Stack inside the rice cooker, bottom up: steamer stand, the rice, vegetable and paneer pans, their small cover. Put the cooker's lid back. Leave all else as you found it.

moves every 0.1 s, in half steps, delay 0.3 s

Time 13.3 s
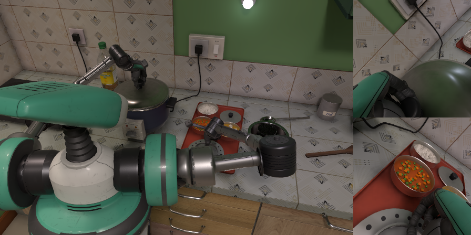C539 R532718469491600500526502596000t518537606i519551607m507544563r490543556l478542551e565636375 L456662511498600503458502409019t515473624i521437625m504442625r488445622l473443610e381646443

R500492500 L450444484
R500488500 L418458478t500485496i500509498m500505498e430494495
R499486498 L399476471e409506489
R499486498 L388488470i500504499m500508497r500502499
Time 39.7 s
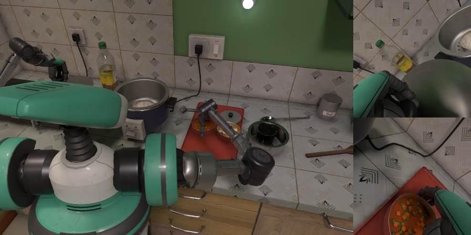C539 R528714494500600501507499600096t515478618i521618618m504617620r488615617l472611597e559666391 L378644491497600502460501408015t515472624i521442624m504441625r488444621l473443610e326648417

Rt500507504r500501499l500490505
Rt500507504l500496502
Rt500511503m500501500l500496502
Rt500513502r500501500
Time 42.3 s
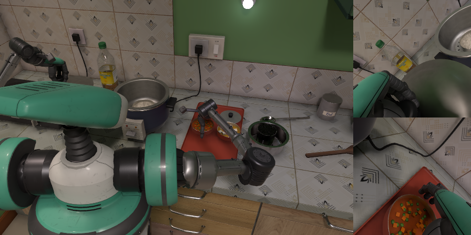C539 R527714494500600500508500600096t514472614i521627609m504626611r487625609l470622587e559666391 L378644491497600503460501408015t515472624i521442624m504441625r488444621l473443610e326648417

Rt500499500m500500501r500499501l501499501
Rt500507505i500494505m500494505r500494505l502494506
Rt500512508i500489509m500489509r500489509l502490510
Ri500487509m500488509r500488508l501490509
Rt500506503i500486508m500488507r500487508l500489508
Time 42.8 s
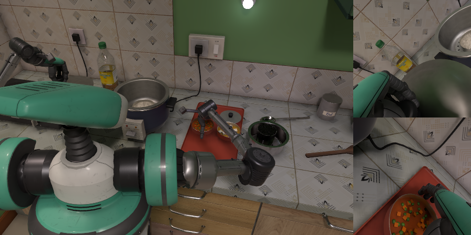C539 R527714493500600500508500600096t515469612i521625611m504626612r487625609l471621588e559666391 L378644491497600503460501408015t515472624i521442624m504441625r488444621l473443610e326648417

Rt500503501i500499500m500500499r500487505l500490507
Rt500503501r500488503l500490506
Rt500505503r500501500l500492505
Rt500507504l500494503
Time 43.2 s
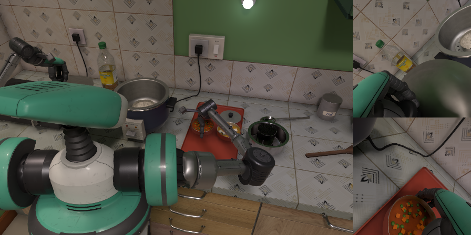C539 R527714494500600501508499600096t515480619i521614620m504613622r487610620l472608600e559666391 L378644491497600502460501408015t515472624i521442624m504441625r488444621l473443610e326648417

Rt500509504
Rt500512503
Rt500505501i500498501r500502499l500510494
Rt500505501i499495502m500498500
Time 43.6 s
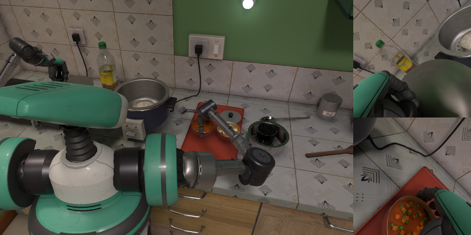C539 R527714493500600500507500600096t515487623i522617618m504617619r487609621l472598606e559666391 L378644491497600502460501408015t515472624i521442624m504441625r488444621l473443610e326648417

Rt500503501i499495502
Rt500505502i500495502m500498501r501499500
Rt500507502
Rt500509502
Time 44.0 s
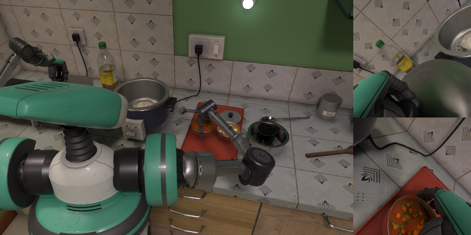C539 R527714493500600500507500600096t515493624i521615619m504615619r487611620l472606600e559666391 L378644491497600503460501408015t515472624i521442624m504441625r488444621l473443610e326648417

Rt500513503i500493503m500496502l500499501
Rt500513503i499492504r500499501
Rt500513503m500496502r500498501
Rt501516503i499491504l500499501
Rt501517503i500490504r500497501l500499501
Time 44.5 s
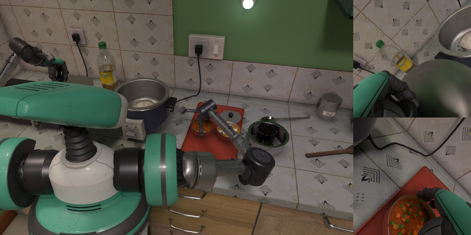C539 R527714493500600500508500600096t515492624i521614619m504614620r488610620l472607600e559666391 L378644491497600503460501408015t515472624i521442624m504441625r488444621l473443610e326648417

Rt501518503i500489504m500496501l500498501
hold
Rt500518503i499488504m500494501r500496501
Rt499519503i499487504l500501499
R500500500t499521503
R500498500t500523503
R500492500t500525503i500487505m500494501l500501500
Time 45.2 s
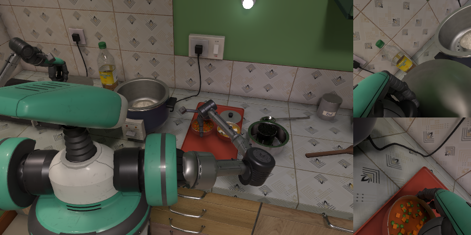C539 R527714494500600500507500600096t515494625i521614620m504613621r487609620l472605602e559666391 L378644491497600503460501408015t515472624i521442624m504441625r488444621l473443610e326648417

R500482500
R500468500
R502452499t499524503i499485505r501496501l500498501
R499436498
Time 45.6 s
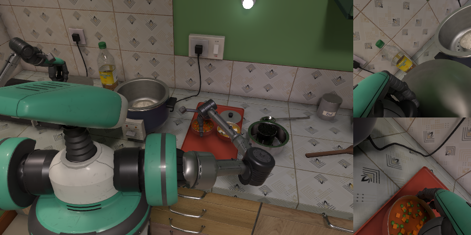C539 R527713494500600500508500600096t516495625i522614619m504613621r487610620l472607601e559665391 L378644491497600502460501408015t515472624i521442624m504441625r488444621l473443610e326648417

R497416500
R494400502500498500500
R490390503500494500500i499486505l500501499
R484390502500492500500
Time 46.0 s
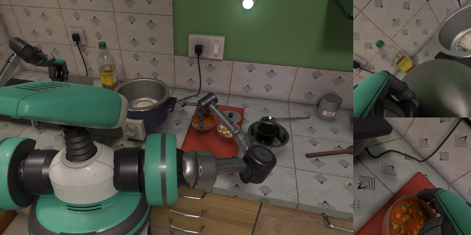C539 R527701494500600500508500600096t515494625i521614620m504613621r487610620l472604602e559663392 L378644491497600503460501408015t515472624i521442624m504441625r488444621l473443610e326648417

R482388503500492500500
R478390503500492500500
R464396508500490500500
R445414512500490500500
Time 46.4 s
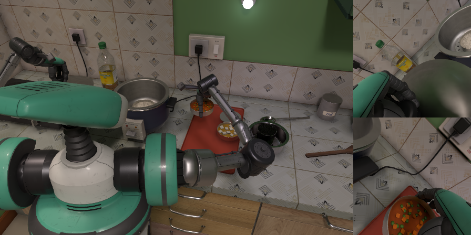C539 R524679494500600500503500600096t515494625i521614620m504614621r487610620l472605601e558661398 L378644491497600502460501408015t515472624i521442624m504441625r488444621l473443610e326648417

R420444518500488500500
R402472521500488500500
R391490523502488499500
R391496523502488499500
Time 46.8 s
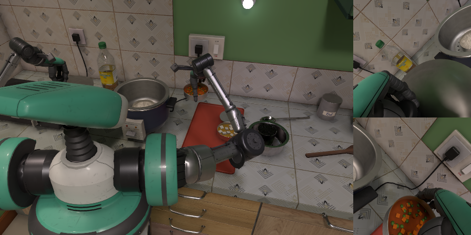C539 R514662497500600500496500600096t515494625i521615620m504614621r487610620l472605601e551659411 L378644491497600503460501408015t515472624i521442624m504441625r488444621l473443610e326648417

R390500522500488500500
R392500520500490500500
R391502523501490502500e440494547
R391502523501488502500
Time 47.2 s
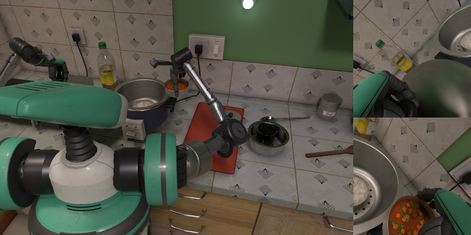C539 R492661502500600499487501599096t515494625i521615619m504614621r487610620l472605601e539660424 L378644491497600502460501408015t515472624i521442624m504441625r488444621l473443610e326648417

R393504522503488500500
R401512519503488500500
R424538514501492502500
R450566509501494502500
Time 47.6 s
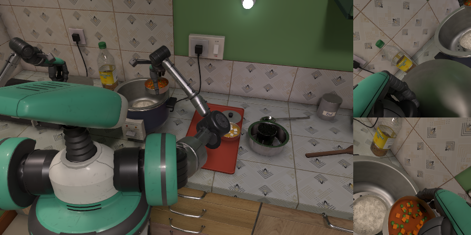C539 R469662507500600499479501598096t515494625i521615619m504614621r487610620l472605601e526659434 L378644491497600502460501408015t515472624i521442624m504441625r488444621l473443610e326648417

R478588503
R496588501
R502572499t498525503i499486505m501494502r501495502
R502546499
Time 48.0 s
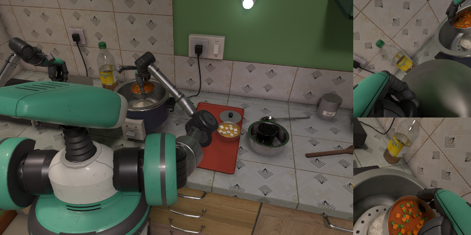C539 R458675510500600500475500597096t515494625i521615619m504614621r487610620l472605601e520664435 L378644491497600502460501408015t515472624i521442624m504441625r488444621l473443610e326648417

R499520498
Rm501493501r501493502
R500498497
hold
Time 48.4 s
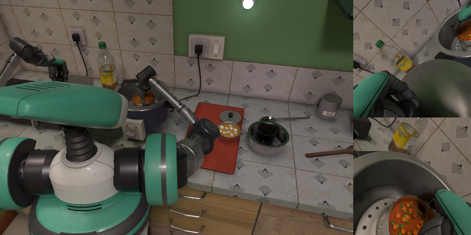C539 R458686510500600500475500597096t514494625i521615619m504614621r487610620l472605601e521670432 L378644491497600502460501408015t515472624i521442624m504441625r488444621l473443610e326648417

R500500497
R495506496t500525503m500494501
R494514495
R495518496
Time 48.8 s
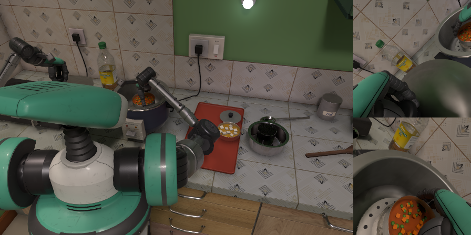C539 R458686510500600500475500597096t514494625i521615619m504614621r487610620l472605601e522670432 L378644491497600502460501408015t515472624i521442624m504441625r488444621l473443610e326648417

R499518498t500516503i499491504m500496501r500495501
R502512499t500504501i500498501m500499500r500499500
Rt499500500i500500499m500501500r500501500l500501500
Rt499500499i500501499m500502499r500502499l500502499
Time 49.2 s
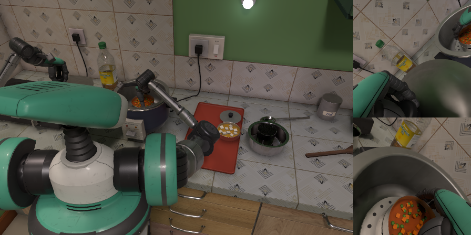C539 R457690509500600500475500597096t515494625i521615619m504614621r487610620l472605601e521672432 L378644491497600502460501408015t515472624i521442624m504441625r488444621l473443610e326648417

R500500500t499498499i500502499m500502498r500502499l500502498
R500498500i500503499m500503498r500503498l500503498
Rt500492496i500505496m500507495r500508495l500508494
Rt501485492i500507494m500509493r501507495l500509493
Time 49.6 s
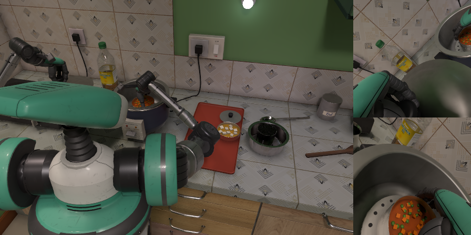C539 R457690509500600500475500597096t514492624i521617618m504616620r487612619l472607600e522672431 L378644491497600502460501408015t515472624i521442624m504441625r488444621l473443610e326648417

Rt501484492i500504496m500505496r501507494l500505495
Rt499488494i500501499m500501500r500505496l499504496
R500492500t500494496l499503497
R500470500m500499501
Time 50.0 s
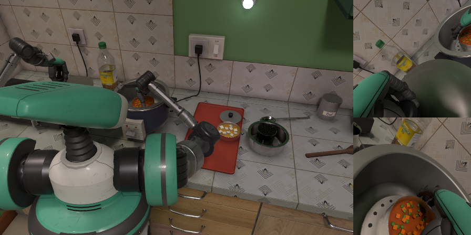C539 R457690509500600500475500597096t515477617i522624613m504624613r488620614l472616593e522672431 L378644491497600503460501408015t515472624i521442624m504441625r488444621l473443610e326648417

R502440499i500499500m500499500e496468515
R500412497e493454522
R506398498500502500500
R523400494499506498500
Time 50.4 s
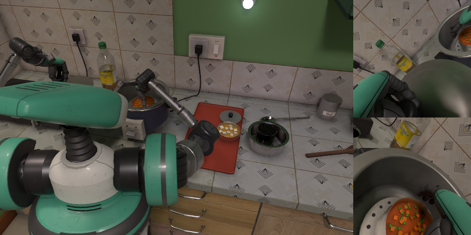C539 R457684509500600500475500597096t515472614i521622614m504623615r487623611l471619590e521669433 L378644491497600502460501408015t515472624i521442624m504441625r488444621l473443610e326648417

R548414488499514498500t501495496i500504497m500504497r500504497l499503497
R578446479500522500500
R600474475500528500500t500497498
R611492473500532500500
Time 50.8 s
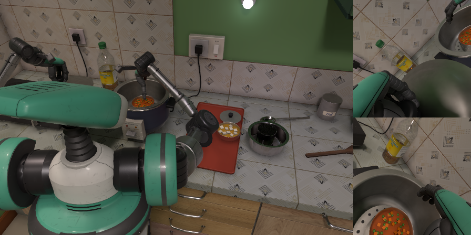C539 R461665508500600500479500598096t515470613i522623613m504624614r487624611l471620590e521660436 L378644491497600502460501408015t515472624i521442624m504441625r488444621l473443610e326648417

R614498473500532500500
R612502472500532500500
R611504473497532500500e565496449
R611510473497532500500
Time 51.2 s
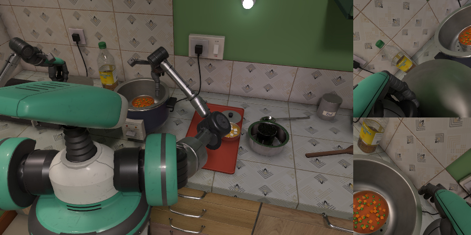C539 R483662503500600501501499600096t515467611i522626610m504626612r487627608l470622588e533660429 L378644491497600502460501408015t515472624i521442624m504441625r488444621l473443610e326648417

R611516473499530498500
R608528472500530500500
R605536475500530500500
R600548475500530500500
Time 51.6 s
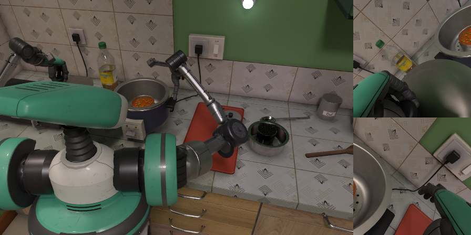C539 R505664497500600500523500597096t515467611i522626610m504626612r487627608l470622588e546660417 L378644491497600502460501408015t515472624i521442624m504441625r488444621l473443610e326648417

R596556476499528498500
R590566478499526498500
R587572480500524500500
R584576480500524500500
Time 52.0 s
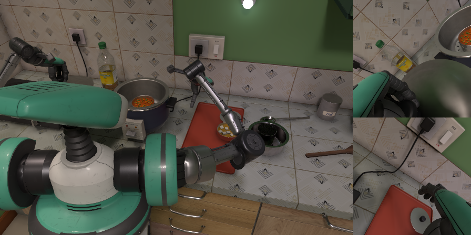C539 R526673492500600500543500591096t515467611i522626610m504626612r487627608l470622588e556660403 L378644491497600502460501408015t515472624i521442624m504441625r488444621l473443610e326648417

R583574478500524500500
R578572479500522500500
R570568482500520500500
R554552486500516500500
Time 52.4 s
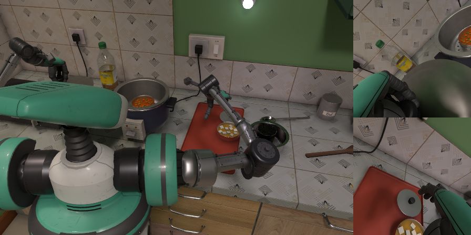C539 R543688487500600500557500582096t515467611i522626610m504626612r487627608l470622588e562656389 L378644491497600502460501408015t515472624i521442624m504441625r488444621l473443610e326648417

R537534491500512500500
R518516494
hold
hold
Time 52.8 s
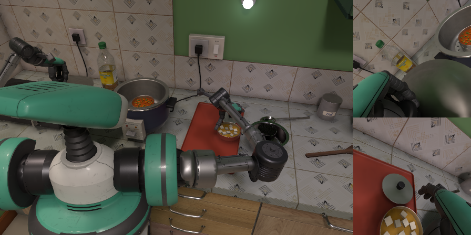C539 R555699484500600500567500575096t515467611i522626610m504626612r487627608l470622588e564651383 L378644491497600502460501408015t515472624i521442624m504441625r488444621l473443610e326648417

R500498500
R500504500
R499522498
R499540498
R499552498
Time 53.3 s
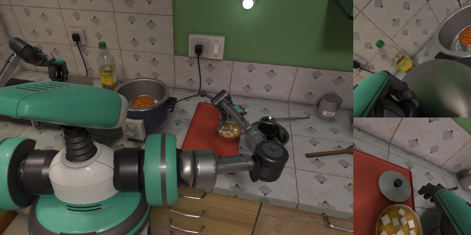C539 R556699484500600500567500574096t515467611i522626610m504626612r487627608l470622588e564651383 L378644491497600503460501408015t515472624i521442624m504441625r488444621l473443610e326648417

R499556498
R498548497
R500534497500500500500
R500518497
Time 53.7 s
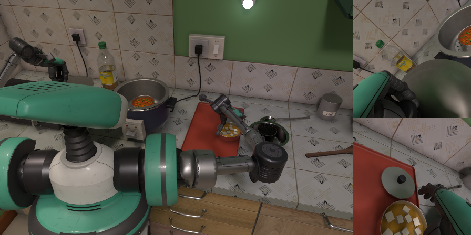C539 R555708484500600500567500574096t515467611i522626610m504626612r487627608l470622588e564653383 L378644491497600503460501408015t515472624i521442624m504441625r488444621l473443610e326648417

hold
hold
Rt500505503i500496503m500496503r500495504l501496504
Rt500510506i500491507m500490507r500490508l501491509
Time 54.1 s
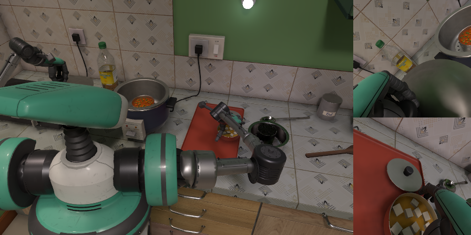C539 R555714483500600500567500574096t515467611i522626610m504626612r487627608l470622588e563655383 L378644491497600503460501408015t515472624i521442624m504441625r488444621l473443610e326648417

Rt500512508i500488509m500488509r500487509l501489510
Ri500495504m500488508r500486508l501489509
Ri499503497m500502498r500486506l501489507
Rt501502501r500488503l500490506
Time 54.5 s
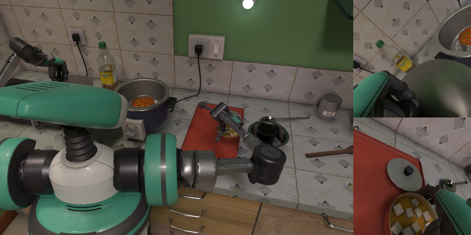C539 R555714484500600500567500574096t515476616i522620616m504619618r487618616l471613596e563655383 L378644491497600503460501408015t515472624i521442624m504441625r488444621l473443610e326648417

Rt500503501r500502499l500491505
R497502500498500501500t500508504l500495503
Rt500510504
Rt500511503
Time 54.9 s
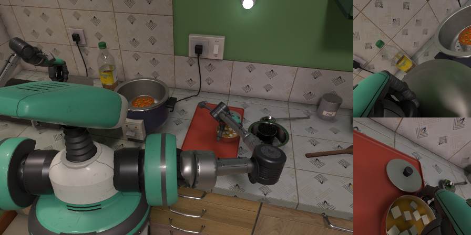C539 R555714484500600500567499574096t515482620i521622613m504620617r487607620l472600604e563655383 L378644491497600502460501408015t515472624i521442624m504441625r488444621l473443610e326648417

Rt500510502l500502499
Rt500506501
Rt500492497i500499500r500505497l500511493
R502498499t500501500i500495503m500497501l500514491
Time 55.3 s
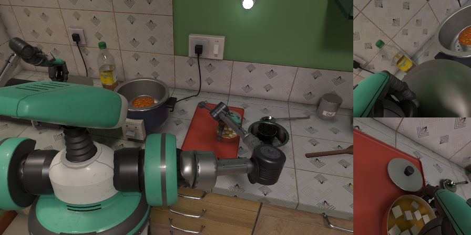C539 R555714484500600500567500574096t515494624i521623613m504621616r487612619l472599605e563655384 L378644491497600503460501408015t515472624i521442624m504441625r488444621l473443610e326648417

Rt500512502i500491505m500494502
Rt501520503i500490505m500494502r501499500
Rt500487496i500501500m500499501r501497502l500496503
Rt500488497m500502500r500499501l500499501
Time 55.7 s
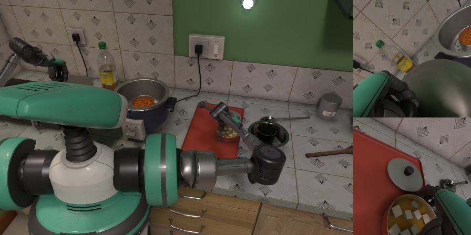C539 R555714484500600500567500574096t515496624i521618616m504618617r487616616l472612597e563655383 L378644491497600503460501408015t515472624i521442624m504441625r488444621l473443610e326648417

Rt500501500i500497501m500500501
Rt500518503i500491503m500496501
Rt500521503i500490504m500495501
hold
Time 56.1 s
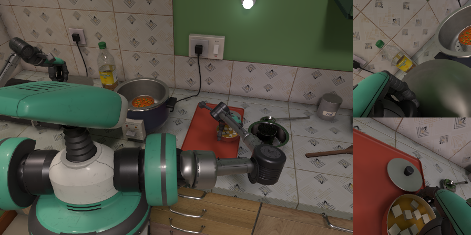C539 R555714484500600500567500574096t515490623i521617616m504618618r487615617l472612597e563655383 L378644491497600502460501408015t515472624i521442624m504441625r488444621l473443610e326648417

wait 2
Rt501508501i500494502
R500498500t500502500i500499500m500499500
Rt500499500i500501500m500501500l500501499
Rt500499499i500502499m500502499r500502499l500502499
Rt500498499i500502498m500503498r500503498l500503498
Rt501497499i500502497m500503497r500504497l500504497
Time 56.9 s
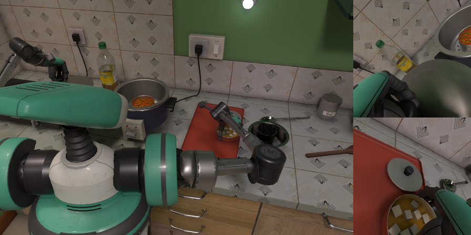C539 R555714484500600500567500574096t515497624i521616617m504616618r487615617l472612597e563655384 L378644491497600502460501408015t515472624i521442624m504441625r488444621l473443610e326648417

Rt501489496i500508494m500507494r500508494l499507494
Rt500480493i500509494m500508495r500508494l499507493
Rt502479491i500506497m500505498r500507495
Rt500486493i500501500m500502500r500503497
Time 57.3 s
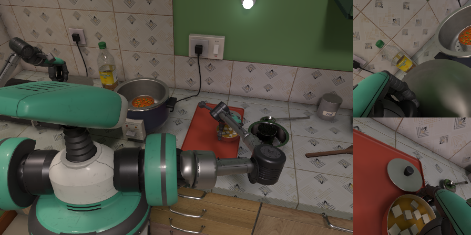C539 R555714484500600500567500574096t515492622i521620613m504620615r487620613l471617593e563655384 L378644491497600503460501408015t515472624i521442624m504441625r488444621l473443610e326648417

Rt499493495
Rt499496497
Rt499497497
R499498498
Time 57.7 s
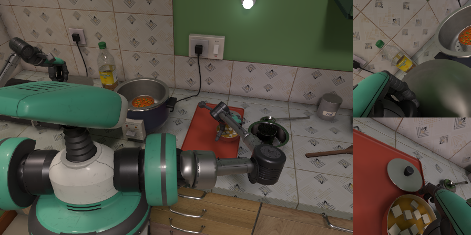C539 R555714484500600500567500574096t515470613i521626610m504626612r487626608l471622588e563655384 L378644491497600503460501408015t515472624i521442624m504441625r488444621l473443610e326648417

R499496498
hold
R497498500
Re501492502
R496500498
R499500498
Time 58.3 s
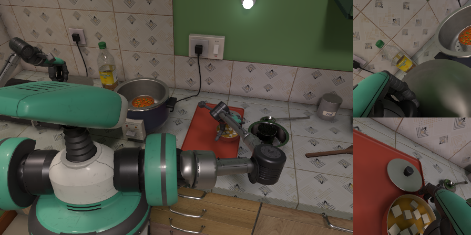C539 R555713483500600500567500574096t515468610i521626610m504626612r487627608l471622588e563655384 L378644491497600503460501408015t515472624i521442624m504441625r488444621l473443610e326648417

R499504498
R500502500
hold
Rt500500501m500499501r500500501l501498502
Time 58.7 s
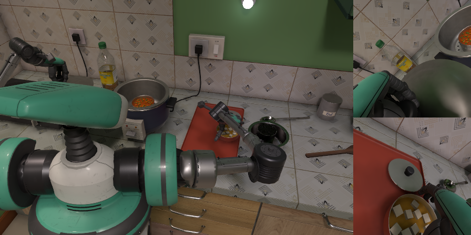C539 R554714483500600500567500574096t515468610i521626610m504626612r487627608l471622588e563654384 L378644491497600502460501408015t515472624i521442624m504441625r488444621l473443610e326648417

Rt500506505i500494505m500493505r500494505l501494506
Rt500510508i500489509m500488509r500488509l501489510
Rt500511507i500489509m500488509r500487509l501490509
Ri500490507m500491506r500488508l500489508
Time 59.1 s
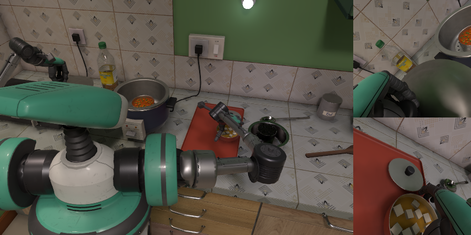C539 R554714483500600500567500574096t515469612i521624612m504624614r487625610l471619590e563654384 L378644491497600503460501408015t515472624i521442624m504441625r488444621l473443610e326648417

Rt500505502i500501499m500502498r500488505l500490506
Rt500503502i500502497m500504496r500487503l500490506
Rt500505503r501500500
Rt500507503
